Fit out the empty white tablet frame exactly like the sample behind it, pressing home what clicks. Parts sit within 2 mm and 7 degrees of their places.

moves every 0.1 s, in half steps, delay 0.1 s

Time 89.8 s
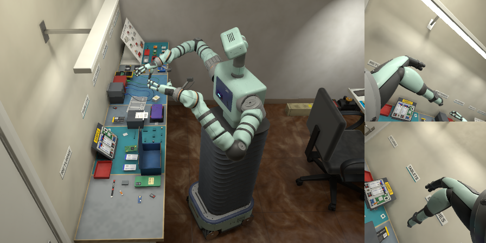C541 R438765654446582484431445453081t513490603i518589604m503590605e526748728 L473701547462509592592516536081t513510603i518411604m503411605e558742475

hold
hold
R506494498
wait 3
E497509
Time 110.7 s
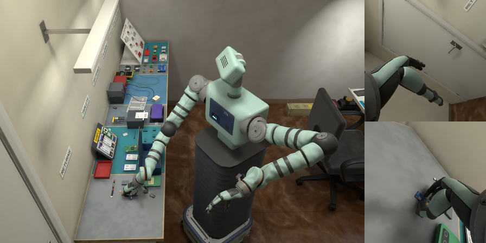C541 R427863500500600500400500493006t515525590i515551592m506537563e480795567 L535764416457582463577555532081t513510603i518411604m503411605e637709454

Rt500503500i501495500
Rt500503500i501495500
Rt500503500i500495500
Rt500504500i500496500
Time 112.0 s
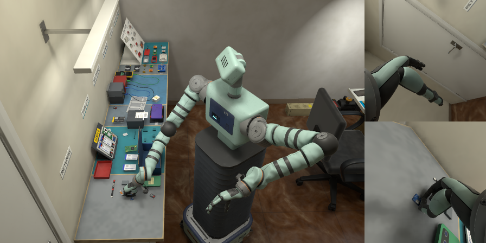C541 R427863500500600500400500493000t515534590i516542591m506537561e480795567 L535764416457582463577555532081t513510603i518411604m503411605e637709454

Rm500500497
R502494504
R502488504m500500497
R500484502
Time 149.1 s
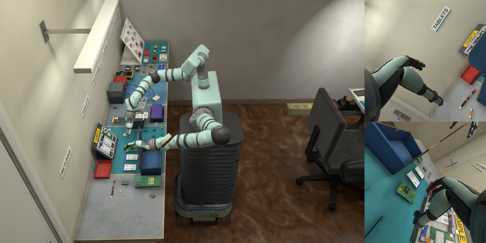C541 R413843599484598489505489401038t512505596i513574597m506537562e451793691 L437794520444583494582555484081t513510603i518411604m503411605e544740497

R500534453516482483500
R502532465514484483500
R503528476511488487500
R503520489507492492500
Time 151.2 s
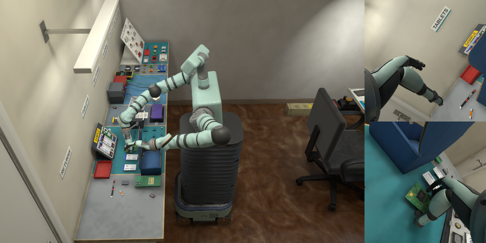C541 R416861590500600500519500402038t512505596i513574597m506537562e454801667 L437794520444583494582555484081t513510603i518411604m503411605e544740497

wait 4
R504496503
hold
R502496504
hold
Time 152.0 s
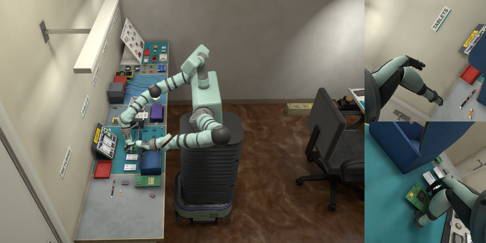C541 R416861590500600500519500402038t512505596i513574597m506537562e454801667 L437794520444583494582555484081t513510603i518411604m503411605e544740497

hold
Rt500502497i500497497
Rt500505495i500495495
hold
Rt500504497i500496498
Rt500501500i500499501
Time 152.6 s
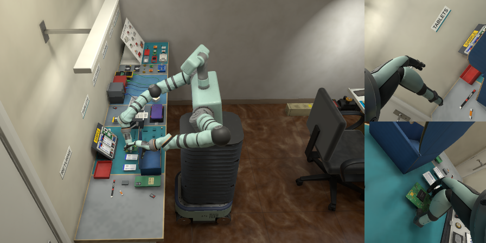C541 R416861590500600500519500402031t513509591i513569592m506537562e454801667 L437794520444583494582555484081t513510603i518411604m503411605e544740497

Rt500503501i500497501m500500498
Rt500504500i500496500m500500497
R503492501i501496499
R503486501m500500497
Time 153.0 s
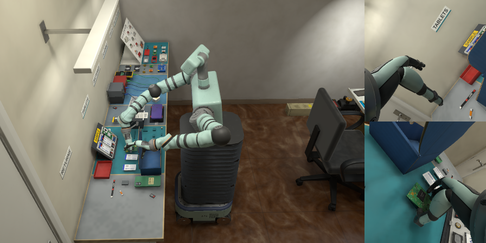C541 R416860590500600500519500402030t512510592i513569593m506537560e454801667 L437794520444583494582555484081t513510603i518411604m503411605e544740497

R502482504
R502480504m500500497
R504478503
R504476503
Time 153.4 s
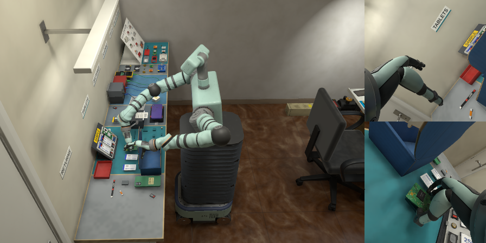C541 R416857590500600500519500402030t513510592i513569593m506537556e453799669 L437794520444583494582555484081t513510603i518411604m503411605e544740497

R503476501m500500498
R501478502
R501484502
Ri500496499m500500498
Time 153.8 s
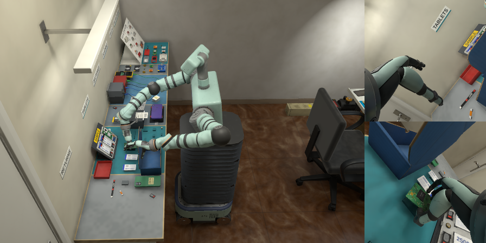C541 R416853590500600500519500402030t513510592i513569593m506537555e452797670 L437794520444583494582555484081t513510603i518411604m503411605e544740497

R504496503
hold
hold
R485474519
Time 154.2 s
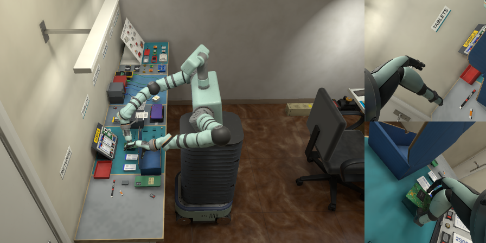C541 R416853590500600500519500402030t513510592i513569593m506537553e452797670 L437794520444583494582555484081t513510603i518411604m503411605e544740497

R470452541499502498500
R465444562497504499500
R466446580497504499500e491472559
R473454594496502497500e496476568
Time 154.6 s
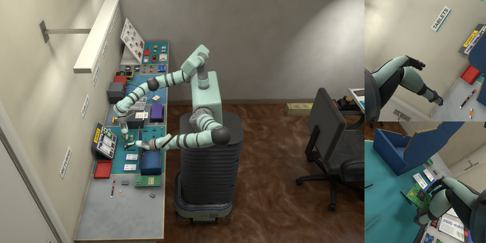C541 R408842602500600498517498401030t513510592i513569593m506537553e450792680 L437794520444583494582555484081t513510603i518411604m503411605e544740497

R480464599496502497500e501486574
R485472603497504499500e508492578
R491478605497504499500e514494577
R493482606498504496500
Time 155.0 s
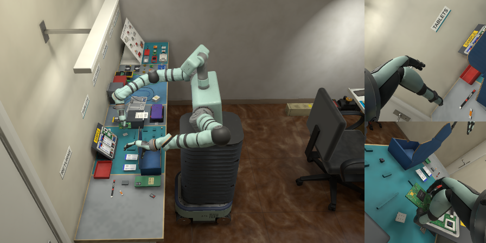C541 R405836625501600496514496401030t513510592i513569593m506537553e452789698 L437794520444583494582555484081t513510603i518411604m503411605e544740497

R497486608498506496500
R501492608497506499500
R503494607497504499500
R503498607499504498500
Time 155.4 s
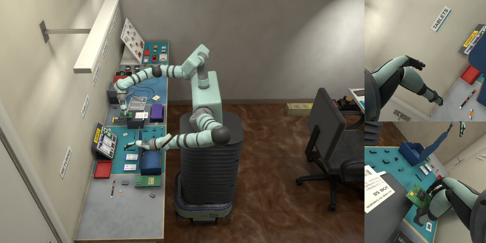C541 R404834645502600494511494401030t513510592i513569593m506537553e456789711 L437794520444583494582555484081t513510603i518411604m503411605e544740497

R505500606499506498500
R507502605498506496500e535494552
R509506606498506496500e534494547
R509508606497508499500e534498543
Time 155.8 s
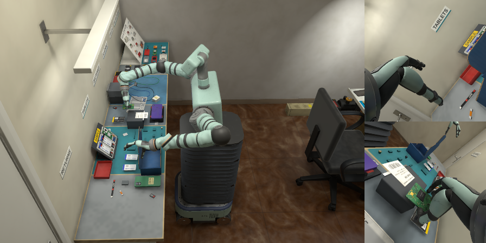C541 R405836672503600492505492401030t513510592i513569593m506537553e466788727 L437794520444583494582555484081t513510603i518411604m503411605e544740497

R508510604498508501500
R512516603500506500500
R512522603499508498500
R513528600499508498500
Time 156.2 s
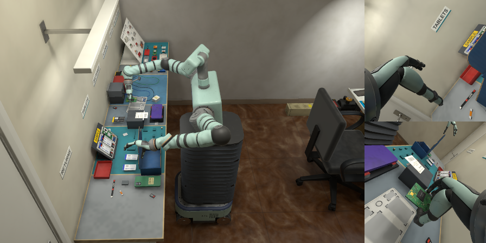C541 R407839692503599490500490400030t513510592i513569593m506537553e473789733 L437794520444583494582555484081t513510603i518411604m503411605e544740497

R514534597499508498500e522530511
R513544593500508500500e516548500
R514552585500508500500e510546493
R514556568500506500500e500540484
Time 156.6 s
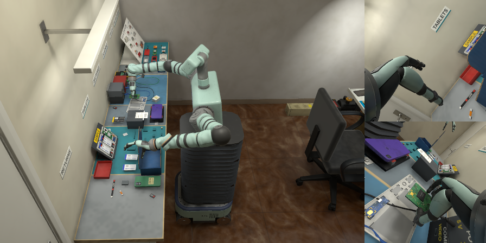C541 R410849716502599488493488401030t513510592i513569593m506537553e478797736 L437794520444583494582555484081t513510603i518411604m503411605e544740497

R510556549502504499500e490534478
R506542528502504499500
R504524512
R502510504
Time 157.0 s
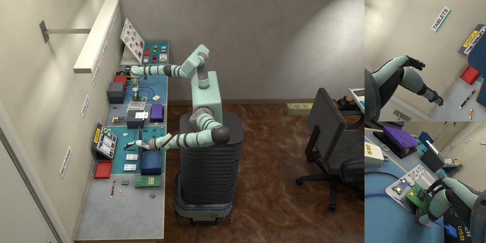C541 R412859724503599488490488401030t513510592i513569593m506537553e477803732 L437794520444583494582555484081t513510603i518411604m503411605e544740497

R501504502
R501502502
Re497510490
hold
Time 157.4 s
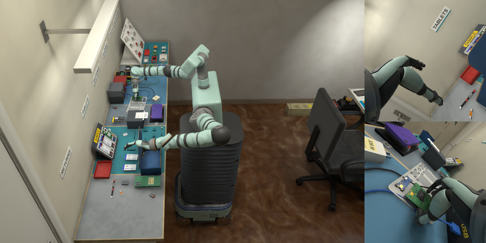C541 R411860724502599488491489401030t513510592i513569593m506537553e476803731 L437794520444583494582555484081t513510603i518411604m503411605e544740497

hold
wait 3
R504498498
hold
R504496498
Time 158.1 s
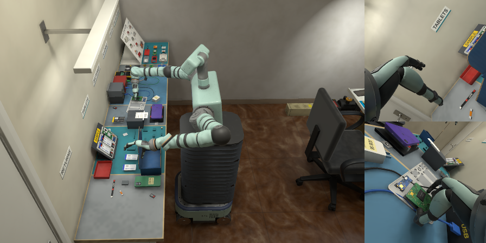C541 R411861724503599489491489401030t513510592i513569593m506537553e477804731 L437794520444583494582555484081t513510603i518411604m503411605e544740497

hold
R502496499
hold
R500496496
R499498494498500501500
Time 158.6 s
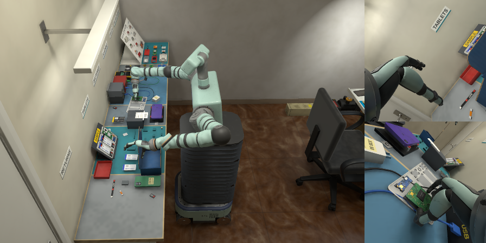C541 R411861724503599489491489401030t513510592i513569593m506537553e477804731 L437794520444583494582555484081t513510603i518411604m503411605e544740497

R501500497
R502500499
R502500499
R502502499
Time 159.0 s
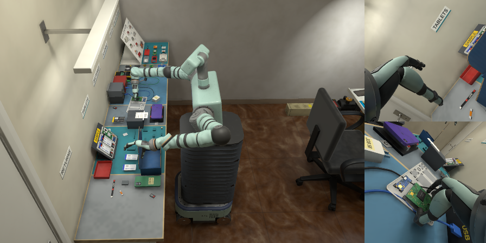C541 R411861723502599488491488401030t513510591i513569593m506537553e476805730 L437794520444583494582555484081t513510603i518411604m503411605e544740497

hold
R503500501t501505499i501494497m500501500
hold
hold
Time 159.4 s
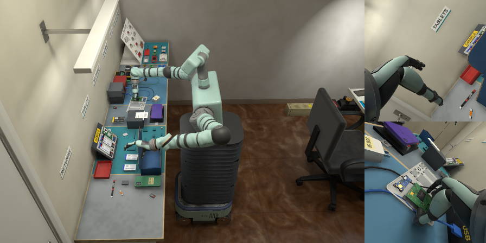C541 R411861723502599488491488401030t513511591i513569592m506537553e476805730 L437794520444583494582555484081t513510603i518411604m503411605e544740497

R504494498t500503500i501495499
R504490498t499501500i500498500
R503486501t499500500i500499500
R503486501
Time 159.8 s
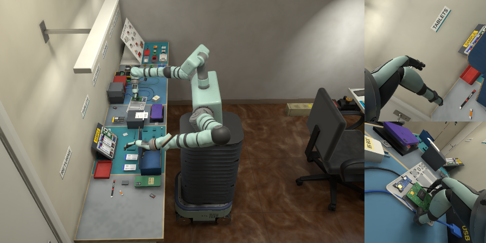C541 R411860723502599488491488401030t513511591i513570592m506538553e477804731 L437794520444583494582555484081t513510603i518411604m503411605e544740497

Ri500499500
hold
hold
hold
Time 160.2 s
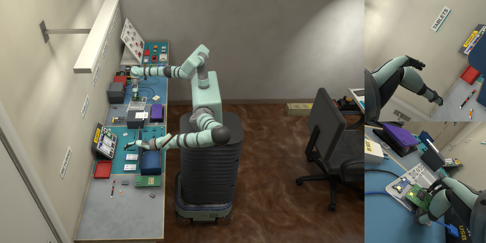C541 R411859723502599488491488401031t513511591i513570592m506538553e477804731 L437794520444583494582555484081t513510603i518411604m503411605e544740497

R500488500t500498500i500501503
R498478501t501494503i500505507
R496476502t500493504i500505507
R495478503t500495505i500502502m500499504
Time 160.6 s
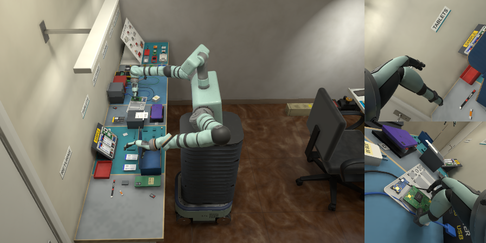C541 R411857723502599488491488401036t513507593i513574597m506538553e476803731 L437794520444583494582555484081t513510603i518411604m503411605e544740497

R496482502t499498502i500499498m500498506
R500488500m500499506
Rm500500505
R503494501m500500504
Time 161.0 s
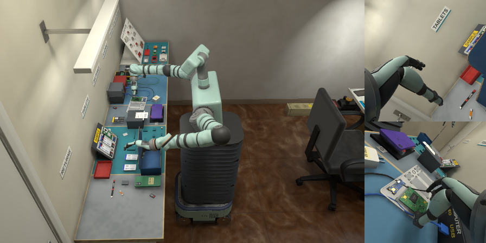C541 R409854724502599488491488401038t513504596i513574597m506536559e475801731 L437794520444583494582555484081t513510603i518411604m503411605e544740497

hold
hold
hold
R500490500507500501500
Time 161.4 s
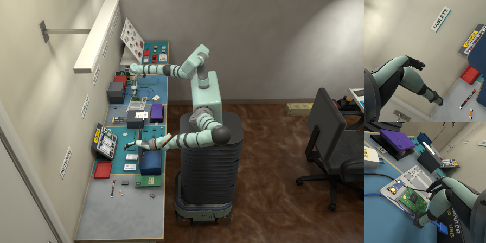C541 R410854724502599488491488401038t512504595i513574596m506536562e475801731 L437794520444583494582555484081t513510603i518411604m503411605e544740497

R501484497513500502500
R503486496513500502500
R505492497513500502500
R505502497508500502500
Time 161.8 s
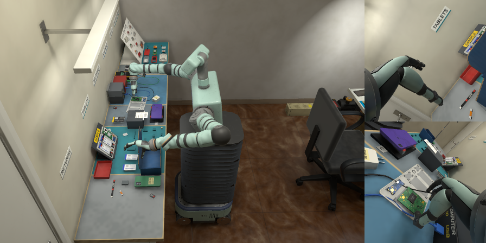C541 R409852724501600498491498400038t512504595i513574596m506536562e478800735 L437794520444583494582555484081t513510603i518411604m503411605e544740497

R504510498504500503500
R502508499
R502504499
hold
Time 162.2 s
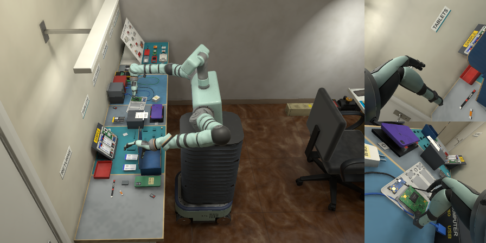C541 R410854724500600499491499400038t512504595i513574596m506536562e479801735 L437794520444583494582555484081t513510603i518411604m503411605e544740497

hold
hold
R504510495503500501500
R504520491
R503522494
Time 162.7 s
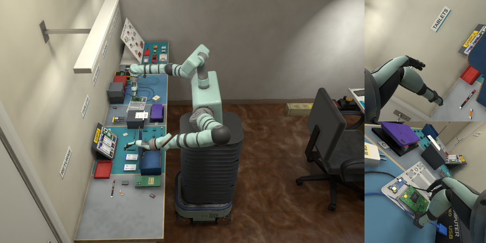C541 R410856723500600500491500400038t512504595i513574596m506536562e480803734 L437794520444583494582555484081t513510603i518411604m503411605e544740497

R504520498
R504516500
R504512500
R502508499
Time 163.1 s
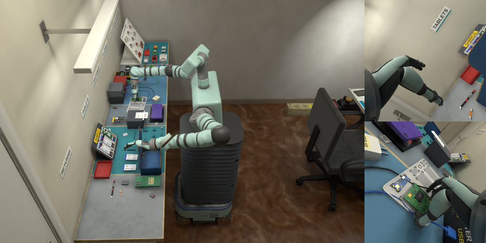C541 R410861723500600500491500400038t512504595i513574596m506536562e480804733 L437794520444583494582555484081t513510603i518411604m503411605e544740497

R503506501
hold
R501506502t501500501
Ri500501501
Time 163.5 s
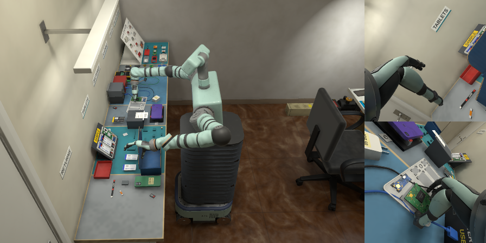C541 R410861722499600501491501400038t512505595i513573596m506536562e479805733 L437794520444583494582555484081t513510603i518411604m503411605e544740497

Ri500501501
hold
R502510504499500498500t501500501i500501501
R502514504
R502514504499500498500t500499502
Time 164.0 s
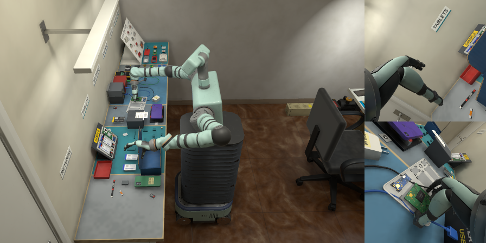C541 R410861722500600500491500400037t513505595i513574596m506536562e479805733 L437794520444583494582555484081t513510603i518411604m503411605e544740497

hold
Ri500502502
hold
Rt500502498i500498498
R504516503t500505495i500496495
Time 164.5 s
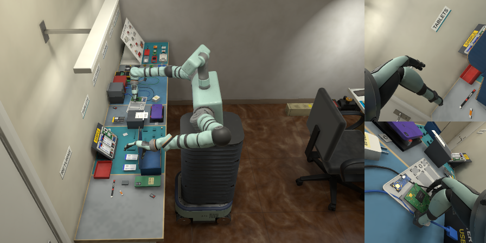C541 R410861722500600500491500400037t513505596i513574597m506536562e478804732 L437794519444583494582555484081t513510603i518411604m503411605e544740496

R504516503i500495495
R502512504t500504497i500494497
Rt500502500i500499500
Ri500497500m500500499
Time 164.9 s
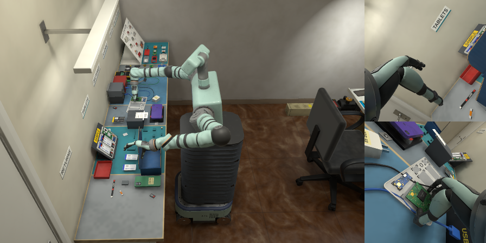C541 R410862723500600500491500400031t513510591i513570591m506536562e478805732 L437794520444583494582555484081t513510603i518411604m503411605e544740497

Rt500503500i501495500m500500498
R503500501m500500497
R504492500m500500497
R503486501t500503500m500500497
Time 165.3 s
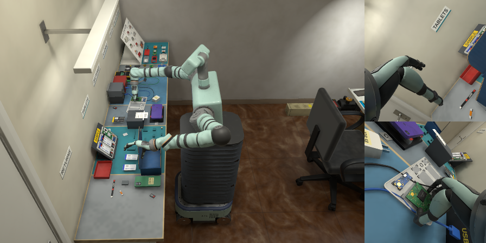C541 R410862723500600500491500400030t513510591i513569591m506536559e479805732 L437794520444583494582555484081t513510603i518411604m503411605e544740497

R503480501t500505499i500495499m500500497
R504476500t500506499i500494499
R504476500m500500497
R502478499
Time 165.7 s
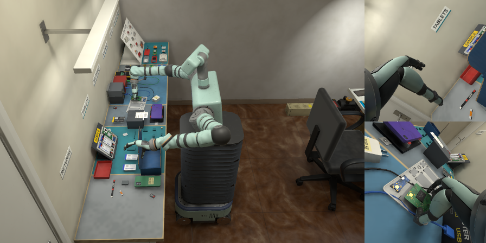C541 R410858723500600500491500400029t513511591i513569592m506536556e480803734 L437794520444583494582555484081t513510603i518411604m503411605e544740497

R502478499m500500498
R502486499
Rm500501499
hold
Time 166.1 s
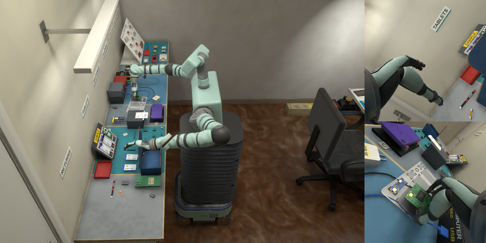C541 R410855723500600500491500400029t513511591i513569592m506537554e480802735 L437794520444583494582555484081t513510603i518411604m503411605e544740497

hold
R501482502
R501472502
R504484503500500496500
R504502503502500490500
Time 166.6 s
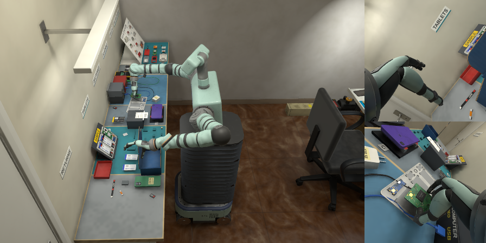C541 R410853723500600500491500400029t513511591i513569592m506537554e480801735 L437794520444583494582555484081t513510603i518411604m503411605e544740497

R505518502501498488500
R507530501500498487500
R505526502502500490500
R504516500
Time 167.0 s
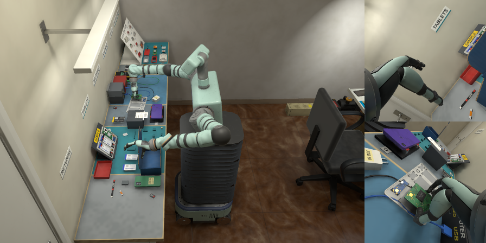C541 R411856724509600500492501400029t513511591i513569592m506537554e475801731 L437794520444583494582555484081t513510603i518411604m503411605e544740497

R504508500
R503502501500500500500
R502500499
hold
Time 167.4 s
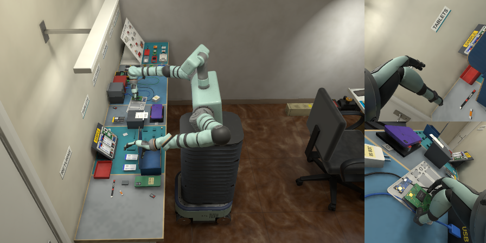C541 R412860724511599500491501400029t513511591i513569592m506537554e474802729 L437794520444583494582555484081t513510603i518411604m503411605e544740497

hold
hold
hold
R503500501499498498500
R502502499
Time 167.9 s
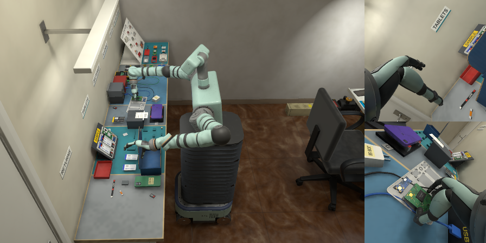C541 R412860724511599501492501400029t513511591i513569592m506537554e473802729 L437794520444583494582555484081t513510603i518411604m503411605e544740497

hold
R502500499
hold
hold
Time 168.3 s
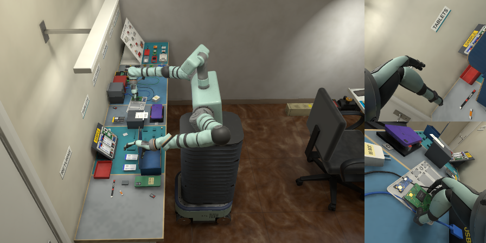C541 R411861724512599500492501400029t513511591i513569592m506537554e473803728 L437794520444583494582555484081t513510603i518411604m503411605e544740497

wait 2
R504498500
hold
R503498501
hold
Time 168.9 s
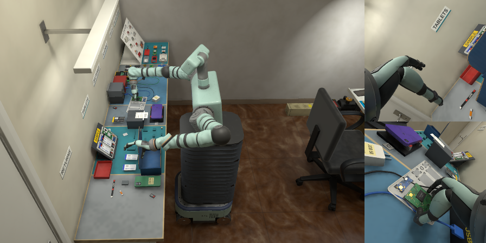C541 R412861724512599500492501400029t513511591i513569592m506537554e473803728 L437794520444583494582555484081t513510603i518411604m503411605e544740497

R502498499
Rt498505499m500501499
hold
Rt499504499i501495499
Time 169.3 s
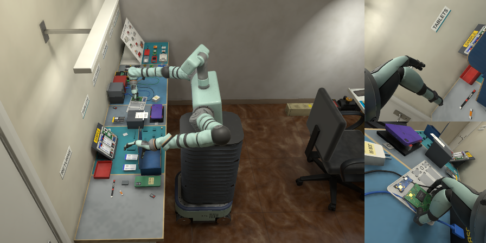C541 R412861724512599500492501400030t513511591i513569592m506537553e473803728 L437794520444583494582555484081t513510603i518411604m503411605e544740497

R503498501t500501500i500498500m500499500
Rt501499500i500500501m500499501
R502498499t501498500i500502502
Rt500498500i500503503
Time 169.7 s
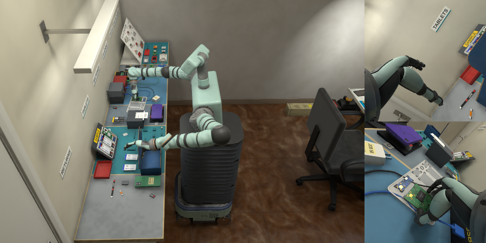C541 R412861724512599500492501400030t512511591i513569592m506537553e473803728 L437794520444583494582555484081t513510603i518411604m503411605e544740497

Rt500497501i500503503
R503496501
R504492500i500501502
R504488498
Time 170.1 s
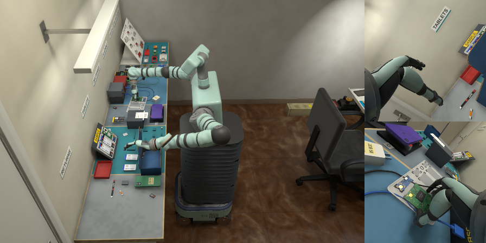C541 R412861724512599500492501400034t513508592i513572595m506537554e473803728 L437794520444583494582555484081t513510603i518411604m503411605e544740497

R502490499t500498502i500500499m500500502
R502492499t500499501i500499498m500500505
Rm500500505
Ri500500499m500500505
